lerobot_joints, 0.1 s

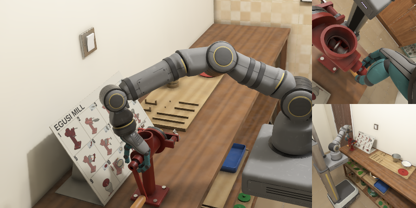R joints -15 54 39 59 -20 88 -132, 463 283 180, 37 -2 -93, -93 1 -37, 29, tips 11 20 104, 17 59 105, 3 64 106. Torso joints 582. Base. Camera -56 1160 909, 39 -79 -47, -91 -40 -8
{"j1.pos": -14.7, "j2.pos": 53.9, "j3.pos": 39.1, "j4.pos": 58.6, "j5.pos": -20.4, "j6.pos": 87.6, "j7.pos": -132.3, "grip.pos": 35, "thumb_x.pos": 10.9, "thumb_y.pos": 20.4, "thumb_z.pos": 103.8, "index_x.pos": 17.1, "index_y.pos": 59.5, "index_z.pos": 104.8, "middle_x.pos": 3.0, "middle_y.pos": 63.8, "middle_z.pos": 105.7, "t1.pos": 582.1, "forward.pos": 0.0, "left.pos": 0.0, "turn_left.pos": 0.0}

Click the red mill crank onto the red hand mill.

{"j1.pos": -15.0, "j2.pos": 54.1, "j3.pos": 39.0, "j4.pos": 58.2, "j5.pos": -20.5, "j6.pos": 87.7, "j7.pos": -132.1, "grip.pos": 43, "thumb_x.pos": 12.9, "thumb_y.pos": 17.4, "thumb_z.pos": 104.8, "index_x.pos": 18.1, "index_y.pos": 65.5, "index_z.pos": 105.8, "middle_x.pos": 3.0, "middle_y.pos": 62.8, "middle_z.pos": 105.7, "t1.pos": 582.1, "forward.pos": 0.0, "left.pos": 0.2, "turn_left.pos": 0.0}
